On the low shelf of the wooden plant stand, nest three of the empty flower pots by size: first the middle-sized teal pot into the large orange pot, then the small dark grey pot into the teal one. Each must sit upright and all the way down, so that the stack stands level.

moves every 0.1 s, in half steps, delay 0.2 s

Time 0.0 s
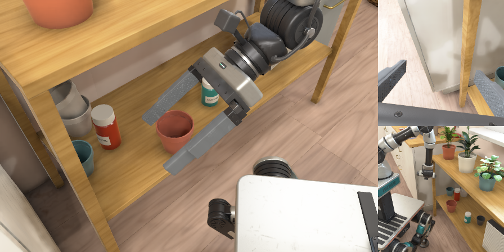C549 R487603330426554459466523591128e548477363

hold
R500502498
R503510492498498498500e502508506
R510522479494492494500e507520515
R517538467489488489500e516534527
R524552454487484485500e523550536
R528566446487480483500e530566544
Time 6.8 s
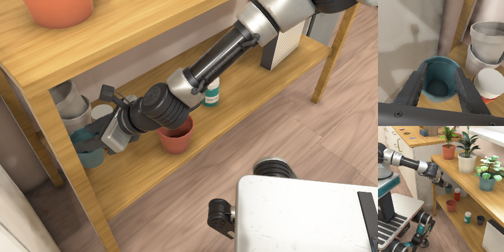C549 R442646372425562525532500595051e558547374

R621458513500522500500
R618472521500522500500
R606480526500520502500
R582488528500516502500
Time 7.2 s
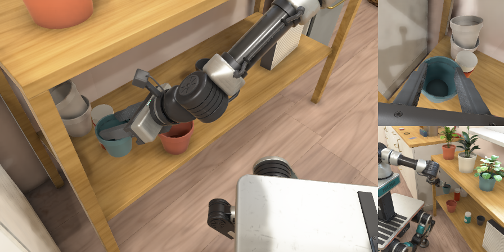C549 R460639373429562533542500591051e574541379

R558492522500512500500
R531496514
hold
hold
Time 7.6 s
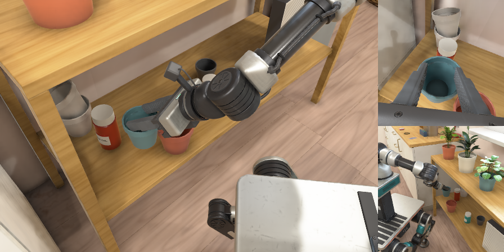C549 R472637377432562539549500587051e584540380

hold
R513498507500502500500
R529498518500506500500
R551496542500512500500
R567498563500516502500
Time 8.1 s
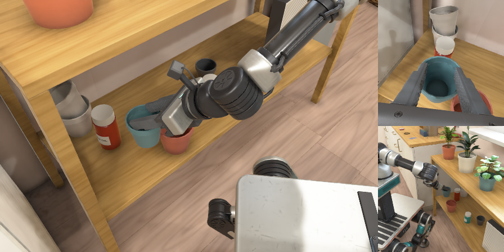C549 R474637378432562539550500587051e586540380

R573510583500518502500
R569528585500516500500
R549558564500512500500
R527582536
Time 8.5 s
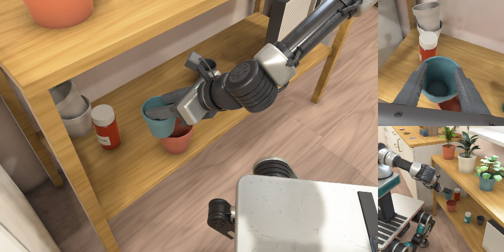C549 R486639391436562546559500581051e597539379

R509590511
R502580502
R502560500e483538489
R502544498e480520496
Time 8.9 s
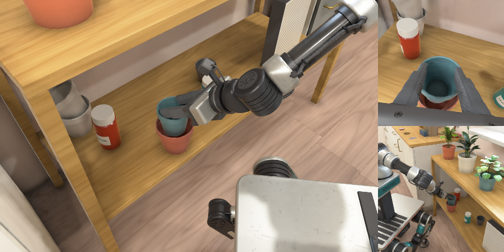C549 R489653396437561548561500579051e598550376

R500530500e476506502
R500522500e480502502
R500512502
R500504500
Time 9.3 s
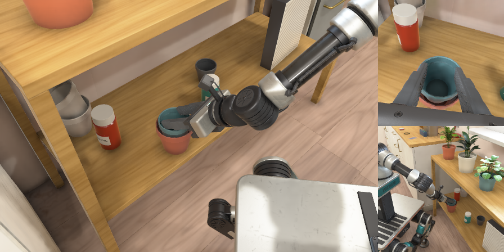C549 R489660395437561548561500579051e594553375

hold
hold
hold
R500506500e492500501
R500512500e484500501
